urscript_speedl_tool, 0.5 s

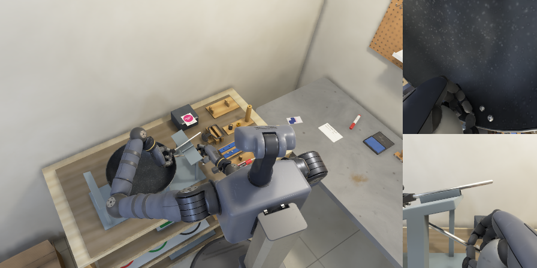R -3 1373 956, -77 59 25, -15 -55 82, 0, tips 17 41 106, 19 56 108, 7 45 63, -11 43 56, -22 42 51. L -109 1298 886, 78 48 39, 4 -66 75, 0, tips 17 -35 106, 19 -54 107, 6 -44 72, -10 -40 63, -21 -39 57. Base. Camera 1478, 1 78 62, 100 -2 0

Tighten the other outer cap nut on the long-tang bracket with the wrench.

speedl(in_tool([0.000, 0.000, 0.000, 0.00, 0.00, 0.00]), a=5) # right
rq_move(255) # right
set_thumb([0.000, 0.000, 0.000]) # right
set_index([0.000, 0.000, 0.000]) # right
set_middle([0.000, 0.000, 0.000]) # right
set_ring([0.000, 0.000, 0.000]) # right
set_little([0.000, 0.000, 0.000]) # right
speedl(in_tool([0.000, 0.000, 0.000, 0.00, 0.00, 0.00]), a=5) # left
rq_move(255) # left
set_thumb([0.000, 0.000, 0.000]) # left
set_index([0.000, 0.000, 0.000]) # left
set_middle([0.000, 0.000, -0.011]) # left
set_ring([0.000, -0.002, -0.009]) # left
set_little([0.000, -0.004, -0.008]) # left
set_base([0.000, 0.000, 0.000])
